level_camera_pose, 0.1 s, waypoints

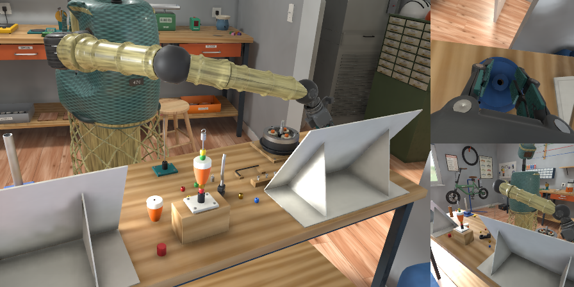R 467 566 1261, 58 80 15, 26 -1 -97, 46. Camera 613, 2 44 90, 100 -5 0
R617641565558580515526499403046

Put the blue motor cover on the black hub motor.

R617642565559580515526500403046
